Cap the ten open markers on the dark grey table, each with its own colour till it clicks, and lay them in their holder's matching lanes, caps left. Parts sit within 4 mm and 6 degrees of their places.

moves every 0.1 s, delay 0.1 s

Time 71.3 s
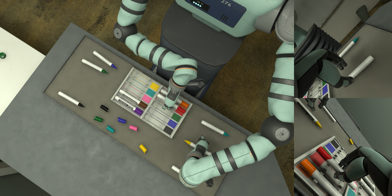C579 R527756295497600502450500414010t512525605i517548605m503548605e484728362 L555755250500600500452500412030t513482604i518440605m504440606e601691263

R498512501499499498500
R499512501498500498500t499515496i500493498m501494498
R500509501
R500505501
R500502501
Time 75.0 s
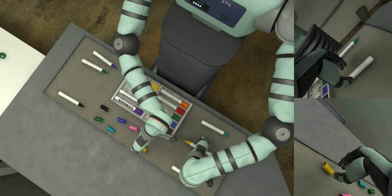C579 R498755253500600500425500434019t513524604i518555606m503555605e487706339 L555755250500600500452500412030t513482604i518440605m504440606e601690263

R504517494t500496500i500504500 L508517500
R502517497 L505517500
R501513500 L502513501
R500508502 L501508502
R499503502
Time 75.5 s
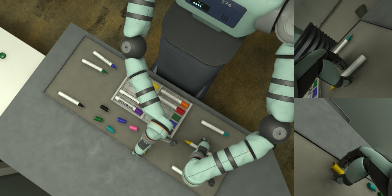C579 R499764250500600500426500433028t513519604i518560605m503559605e493706336 L558764249500600500452501412029t513481604i518441605m504440606e602696265

L500499502
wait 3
Lm499501500
Rt500505500i500495500m501496500 Lt500496500i500505500m500505500
hold
Rm500496500 Lt500496500i500505500m500506500
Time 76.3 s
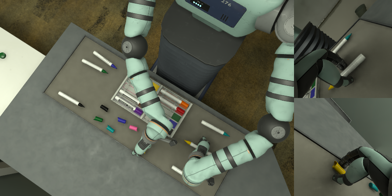C579 R499765250500600500426500433027t513519604i518559605m503559605e494706336 L558765249500600500452500412027t513481604i518441605m503441605e601697266

Rt500504500i500494500m500496500 Lt500497500i500506500m500506500
Rt500503500i500494500m500496500 Lt500497500i500505500m500505500
Rt500503500i500493499m500496500 Lt500497501i500506500m500506500
Rt500504500i500492499m500495500 Lt500497501i500506500m500506500
Rt500499500i500493499m500495500 Lt500501500i500506500m500501500
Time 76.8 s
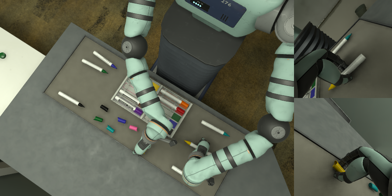C579 R499765250500600499426499433015t513525604i518554606m504552605e494706336 L558765249500600500452500412014t513476604i518449606m504449606e601697266

Rt500502500i500498500m500500499 Lt500496499i500503499m500501499
Rt500507498i499496498m500500499 Lt500490497i500504498m500502498
Rt501513496i499494497m500499499 Lt501485496i499506497m500504498
Rt501514496i499493497 Lt501486496i499507497
R500498502i500493498m500496499 L499495501t501486496i499509497m500505498
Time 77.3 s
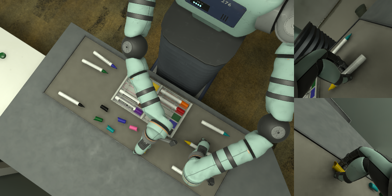C579 R499765250500600500426500433012t512526604i517550605m503551605e494706336 L558765249500600500452500412012t513475605i518451606m503451605e601697266

R500494502 L499489501
R499486502501497502500 L497479502498498501500
R499478503503493504500i500492497 L493469504495493501500
R501474503504485507500 L489465505490485503500
R500472504505474512500e479489501 L484469506483474507500
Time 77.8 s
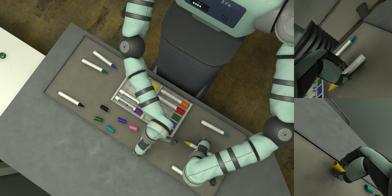C579 R499760250497600502429499429011t512527604i518551605m503551605e491705337 L556757249499600496456496410011t513475605i518451606m503451605e605692263

R500472505507465515500e474485502 L479476508478467511500
R500473506510460515500 L475482509476466514500
R499473508510459515500 L470488509476467518500
R498473509506458515500 L466494511477470522500
R496474510500458516500 L461498515479474526500
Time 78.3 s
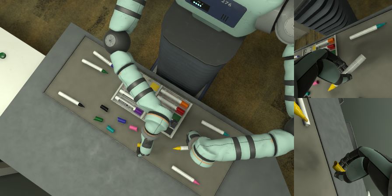C579 R498747252471596505480499402011t512527604i518550605m503551605e478698338 L546746251493591459508459409011t513475605i518451606m503451605e618688263

R496474512494460517500e462483518 L455501518481478530500
R496475514488462520500 L450504521483482534500
R495477515482464523500 L447507523485486538500
R495480514479469526500 L448509523488489539500
R495486512478476527500 L453511521490492537500
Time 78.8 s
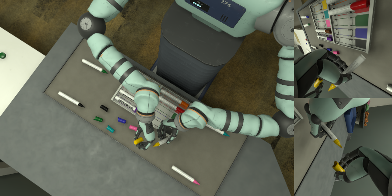C579 R496731257446573458559496419011t512527604i518550605m503551605e458691350 L518747260475559423572459445011t513475605i518451606m503451605e617710272

R497493508480483522500 L463511516492495529500
R500501503486492512500t503512496m500495498 L477510511496499517500
R501504500492497505500 L488507506498501508500
R501502499496499502500
hold
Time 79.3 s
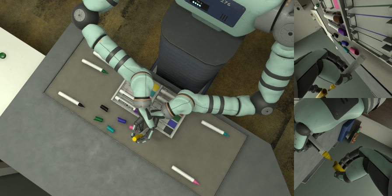C579 R494728259443537426579498438011t513527604i518551605m503551605e453697359 L501751266461537416588489454011t513475605i518451606m503451605e611730291

R502499501 L501499501500500501500
hold
hold
L500498501
hold
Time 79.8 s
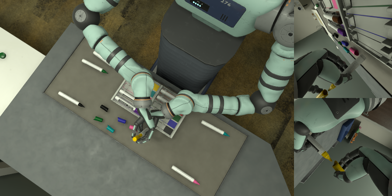C579 R494728259443536426579497438011t514527604i518551605m503550605e453698360 L501752266460537416588490454011t513475605i518451606m503451605e611731292

R500498500t500512496
hold
hold
hold
R503502502500499502500 L501501502
R505507502500499505500 L502504502
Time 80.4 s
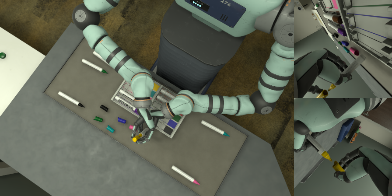C579 R494728259443536426579497438011t513527604i518551605m503550605e453697359 L500752266460536416588490454011t513475605i518451606m503451605e611731292

R505511504500499504500 L502504502
R505513505 L502503502
R504514505
R504514505e504508502
R504512505
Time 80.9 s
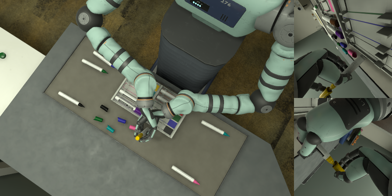C579 R497735260443533425580501439011t513527604i518551605m503550605e456702360 L501754267460536416588490454011t513475605i518451606m503451605e611731293

R503508504
R502504503
hold
hold
hold
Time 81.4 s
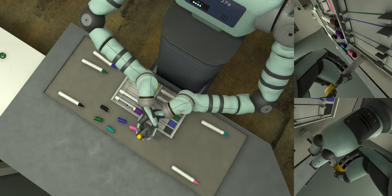C579 R498739262443533425580501440011t513527604i518551605m503550605e457705361 L501754267460536416588490454011t513475605i518451606m503451605e611731293

hold
hold
L501499501
hold
L501499500
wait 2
R501499501t500509497i499494498m501497498
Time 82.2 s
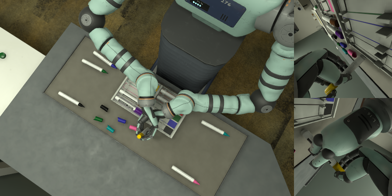C579 R498739262443533425580501440011t513527604i518551605m503550605e457704361 L501754267460536416588490454011t513474605i518451606m503451605e611731293

R501500501t500503499i500498499m500499499
Rt500499500i500501500m500501500
R500499501501500500500t500499500i500501500
R499494500505499499500t500498500i500502500m500502500
R498487498510498498500t500498500i500502500m500503500
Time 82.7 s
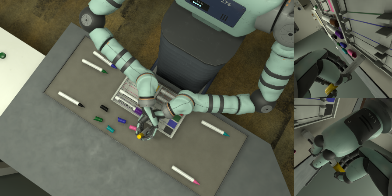C579 R498739262443534425580501440014t513525604i518552605m503552605e457704361 L501754267460536416588490454011t513474605i517451606m503451605e611731293

R498484496514497497500t500494500i500506500m500507500 Lm501504499
R499484495514497497500t500494500i500507500m500508500
R503487493511498497500
R508493493507499498500
R509498495
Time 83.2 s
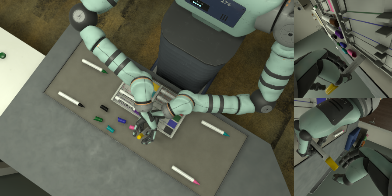C579 R498734259448552432583510444028t513519604i518559605m503560605e454688353 L501754267460536416588490454011t513474605i517451606m504451606e611731293

R508501497501500500500
R506504500
R503506502
R503509504
R505512504
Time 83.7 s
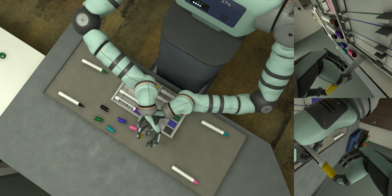C579 R501735258449554433583511445030t512518604i518560605m503561605e456688350 L501754267460536416588490454011t513474605i517451606m504451606e611731293

R505510504
R504507503t510502501
R502505502t515504501
Rt518506501
R501504502t520508501
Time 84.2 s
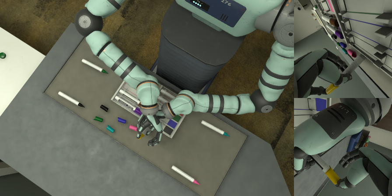C579 R502739258448553433583512445035t501513603i518560605m503561605e457691350 L501754267460536416588490454011t513474605i517451606m504451606e611731293

Rt522508501
Rt524509500
Rt526510500
R501502501t527511499
R497489498t528512498
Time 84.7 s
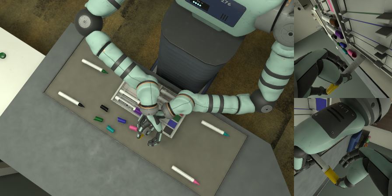C579 R502738258448553433583512445034t502514604i518560605m503561605e457690350 L501754267460536416588490454011t513474605i518451606m504451606e611731293

R493476496500501498500t528512498e494479498
R491473505499503497500 Lt503487496
R488476518497507494500t509506498
R482484533494513488500t491497501 L500494502502500498500
R477493543492520482500t484493502 L501489504506501496500
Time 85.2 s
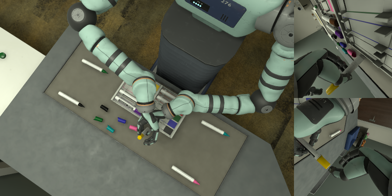C579 R499729259447554435581509442022t531526603i518560605m503561605e453684353 L501754267460536416588490454011t513474605i517451606m504451606e611731293

R476500546491525479500t484492502 L503484508514501495500
R476506546490526478500t490495501e495542550 L506482512522499493500
R477510546490526478500t495497500e500539552 L508482517532494491500
R477513546491526477500e505536553 L509483521541488490500
R476515545494525476500e506529552 L509486524544481487500
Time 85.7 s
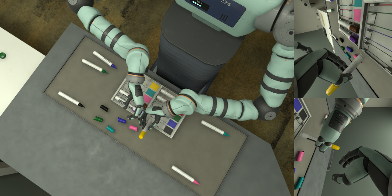C579 R485730285446567449544470415029t514519604i518560605m503561605e447703380 L504748272468567433589496454011t514474605i518451606m504451606e610724284

R476517545497523475500e505519551 L509491525543475484500
R476518544502520474500 L509494525537471482500
R477520543506519474500 L509496525529469481500t500487496i500510496e475492497
R477522541510518475500 L510499526520468482500
R478524539513517475500 L512501527512467485500
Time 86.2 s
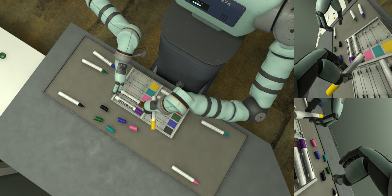C579 R473740310467589468489462408030t513518604i518560605m503561605e448711407 L510745288512599491599488497011t514474605i518451606m504451606e597721283

R481524534515517478500e494483520 L513503527505467491500
R485523527516516482500 L513505527499466495500
R491517516512511488500 L513507526496466499500
R496511508508505493500 L512509524495467502500
R499505503 L510510519495471504500e501520525
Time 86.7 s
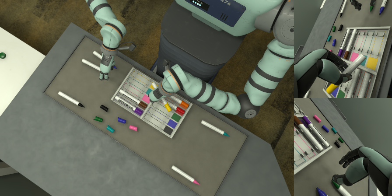C579 R464754327498600496454496411030t513518604i518560605m503561605e446704418 L517748303524596512580473554011t513475605i519452606m504451606e593724287

L508510514496476506500e504519524
L506509509496484506500
L504506504497491504500
L502502501499496502500
hold
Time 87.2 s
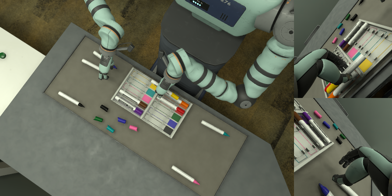C579 R464755328500600500453500412030t513518604i518560605m503561605e446704417 L520753309510599512555485582011t513475605i519452606m504451606e595732297

hold
L501499501
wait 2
L502499500
R502499500
L502499500
